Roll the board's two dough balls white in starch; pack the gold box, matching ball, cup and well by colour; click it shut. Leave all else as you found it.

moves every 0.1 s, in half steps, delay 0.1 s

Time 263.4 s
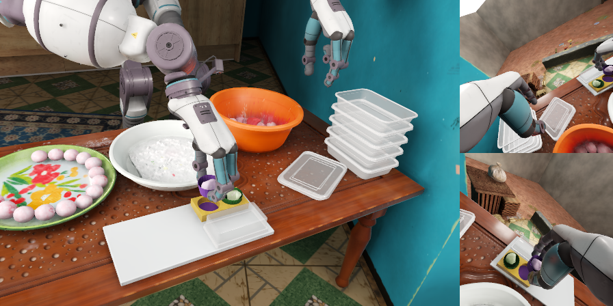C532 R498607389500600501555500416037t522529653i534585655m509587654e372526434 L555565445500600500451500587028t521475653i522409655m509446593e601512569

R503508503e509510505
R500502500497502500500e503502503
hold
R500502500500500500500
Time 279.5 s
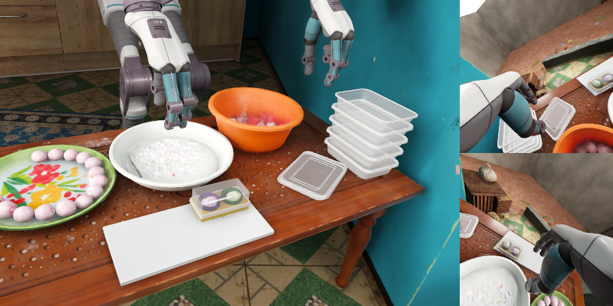C532 R475577404498600505548505412070t521513653i534603655m509603654e348513436 L555565445500600500451500587028t521475653i522409655m509446593e601512569

hold
hold
hold
hold
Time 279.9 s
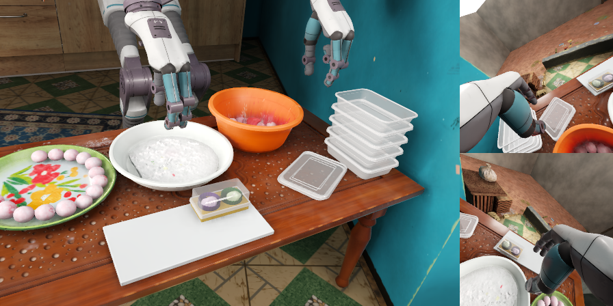C532 R475577404498600505548505412070t521513653i534603655m509603654e348513436 L555565445500600500451500587028t521475653i522409655m509446593e601512569

done
